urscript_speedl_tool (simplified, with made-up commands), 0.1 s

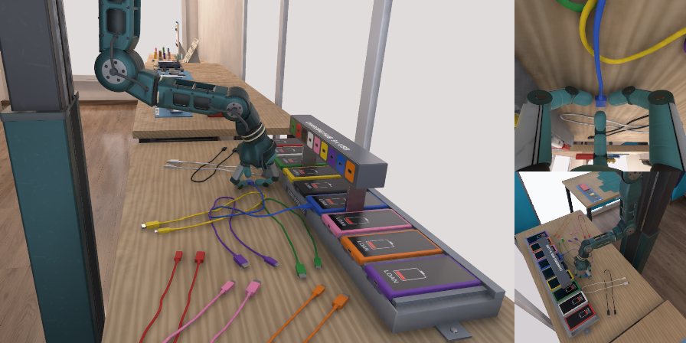R -3 408 972, -12 92 37, -97 -20 17, 27, tips 0 -22 136, 19 11 136, -19 11 136. Base. Camera 412, 2 36 93, 100 -4 0

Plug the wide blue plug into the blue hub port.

speedl(in_tool([0.000, 0.000, 0.000, 0.00, 0.00, 0.00]), a=5)
rq_move(209)
set_thumb([0.000, 0.011, -0.001])
set_index([-0.012, -0.007, -0.003])
set_middle([0.011, -0.007, -0.001])
set_base([0.000, 0.000, 0.00])
